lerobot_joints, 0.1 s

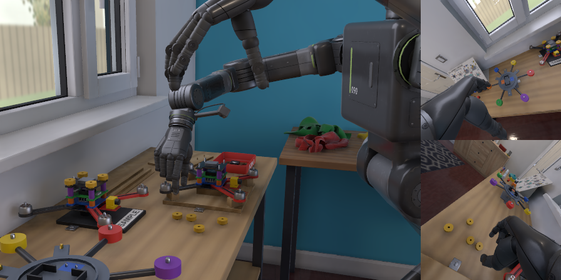R joints 77 31 -88 89 87 -48 -17, 498 -24 843, -1 0 -100, 33 95 0, 28, tips 15 15 125, 15 74 125, 6 43 74, -10 40 66, -22 39 59. L joints 96 75 -59 108 81 -90 30, 450 387 1135, 0 0 -100, -100 0 0, 96, tips 15 12 123, 21 -106 124, 4 -106 125, -13 -107 122, -28 -104 102. Torso joints 276. Camera 509 978 1194, -8 -97 -23, -100 8 2
{"right_j1.pos": 77.4, "right_j2.pos": 31.1, "right_j3.pos": -88.1, "right_j4.pos": 89.1, "right_j5.pos": 87.3, "right_j6.pos": -48.0, "right_j7.pos": -16.9, "right_grip.pos": 30, "right_thumb_x.pos": 15.1, "right_thumb_y.pos": 15.4, "right_thumb_z.pos": 124.6, "right_index_x.pos": 15.1, "right_index_y.pos": 74.2, "right_index_z.pos": 125.5, "right_middle_x.pos": 6.2, "right_middle_y.pos": 43.5, "right_middle_z.pos": 74.3, "right_ring_x.pos": -9.8, "right_ring_y.pos": 39.9, "right_ring_z.pos": 66.1, "right_little_x.pos": -21.6, "right_little_y.pos": 39.2, "right_little_z.pos": 59.4, "left_j1.pos": 96.1, "left_j2.pos": 74.9, "left_j3.pos": -59.3, "left_j4.pos": 107.5, "left_j5.pos": 81.3, "left_j6.pos": -90.4, "left_j7.pos": 30.3, "left_grip.pos": 100, "left_thumb_x.pos": 15.1, "left_thumb_y.pos": 12.0, "left_thumb_z.pos": 123.1, "left_index_x.pos": 21.1, "left_index_y.pos": -105.7, "left_index_z.pos": 124.2, "left_middle_x.pos": 4.0, "left_middle_y.pos": -106.2, "left_middle_z.pos": 125.3, "left_ring_x.pos": -12.5, "left_ring_y.pos": -106.9, "left_ring_z.pos": 121.6, "left_little_x.pos": -28.1, "left_little_y.pos": -104.4, "left_little_z.pos": 102.2, "t1.pos": 276.1}

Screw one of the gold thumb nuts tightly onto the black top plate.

{"right_j1.pos": 74.7, "right_j2.pos": 28.9, "right_j3.pos": -88.7, "right_j4.pos": 85.8, "right_j5.pos": 85.1, "right_j6.pos": -45.3, "right_j7.pos": -17.7, "right_grip.pos": 25, "right_thumb_x.pos": 15.1, "right_thumb_y.pos": 20.4, "right_thumb_z.pos": 124.6, "right_index_x.pos": 15.0, "right_index_y.pos": 72.8, "right_index_z.pos": 125.7, "right_middle_x.pos": 6.2, "right_middle_y.pos": 44.5, "right_middle_z.pos": 74.3, "right_ring_x.pos": -9.8, "right_ring_y.pos": 40.9, "right_ring_z.pos": 66.2, "right_little_x.pos": -21.4, "right_little_y.pos": 39.1, "right_little_z.pos": 59.4, "left_j1.pos": 96.1, "left_j2.pos": 74.9, "left_j3.pos": -59.3, "left_j4.pos": 107.6, "left_j5.pos": 81.3, "left_j6.pos": -90.4, "left_j7.pos": 30.4, "left_grip.pos": 100, "left_thumb_x.pos": 15.1, "left_thumb_y.pos": 12.0, "left_thumb_z.pos": 123.1, "left_index_x.pos": 21.1, "left_index_y.pos": -105.7, "left_index_z.pos": 124.2, "left_middle_x.pos": 4.0, "left_middle_y.pos": -106.2, "left_middle_z.pos": 125.3, "left_ring_x.pos": -12.5, "left_ring_y.pos": -106.9, "left_ring_z.pos": 121.6, "left_little_x.pos": -28.1, "left_little_y.pos": -104.4, "left_little_z.pos": 102.2, "t1.pos": 276.1}
